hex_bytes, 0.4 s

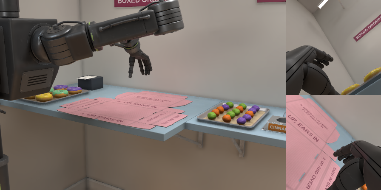R -23 206 1311, 0 100 0, 55 0 83, 81, tips 13 -10 103, 18 89 104, 3 90 105, -11 90 102, -24 88 86. L -681 383 1537, 52 22 83, -8 97 -21, 81, tips 13 10 103, 18 -89 104, 3 -90 105, -11 -90 102, -24 -88 86. Base. Camera 1262, 0 22 98, 100 0 0

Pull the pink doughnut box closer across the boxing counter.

8008008008008008000008008008008008008008008008008008008008008008008F463278590092C809000800800800800800800800800800800800800800800800800800800
